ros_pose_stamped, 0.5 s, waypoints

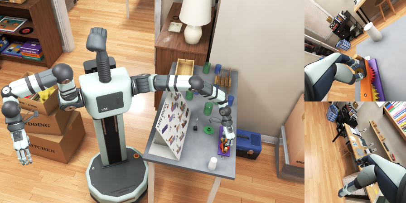R 381 -411 406, 0 0 -100, 100 0 0, 81, tips 13 -10 103, 18 89 104, 3 90 105, -11 90 102. L 418 616 70, -1 1 -100, -100 1 1, 17, tips 15 -25 104, 19 -54 104, 5 -56 105, -8 -35 48. Base. Camera 1174 -143 1382, -66 25 -71, 34 94 1
right_pose: {position: {x: 0.3809, y: -0.4109, z: 0.4063}, orientation: {x: -0.707, y: -0.707, z: -0.001, w: 0.001}}
right_gripper: {position: 0.0806}
right_thumb: {thumb_x: 0.0125, thumb_y: -0.0104, thumb_z: 0.1033}
right_index: {index_x: 0.0177, index_y: 0.0890, index_z: 0.1043}
right_middle: {middle_x: 0.0033, middle_y: 0.0896, middle_z: 0.1053}
right_ring: {ring_x: -0.0105, ring_y: 0.0899, ring_z: 0.1022}
left_pose: {position: {x: 0.4176, y: 0.6156, z: 0.0699}, orientation: {x: -0.704, y: 0.710, z: 0.005, w: 0.001}}
left_gripper: {position: 0.0170}
left_thumb: {thumb_x: 0.0152, thumb_y: -0.0254, thumb_z: 0.1044}
left_index: {index_x: 0.0191, index_y: -0.0539, index_z: 0.1040}
left_middle: {middle_x: 0.0047, middle_y: -0.0562, middle_z: 0.1046}
left_ring: {ring_x: -0.0082, ring_y: -0.0348, ring_z: 0.0478}
base: {forward: 0.0000, left: 0.0000, turn_left: 0.000}

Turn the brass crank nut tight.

right_pose: {position: {x: 0.3824, y: -0.4101, z: 0.4060}, orientation: {x: -0.707, y: -0.707, z: 0.000, w: 0.001}}
left_pose: {position: {x: 0.4206, y: 0.6165, z: 0.0696}, orientation: {x: -0.614, y: 0.789, z: 0.005, w: 0.000}}
left_gripper: {position: 0.0019}
left_thumb: {thumb_x: 0.0126, thumb_y: -0.0464, thumb_z: 0.0963}
left_index: {index_x: 0.0186, index_y: -0.0502, index_z: 0.1028}
left_middle: {middle_x: 0.0056, middle_y: -0.0502, middle_z: 0.1026}
left_ring: {ring_x: -0.0082, ring_y: -0.0350, ring_z: 0.0476}
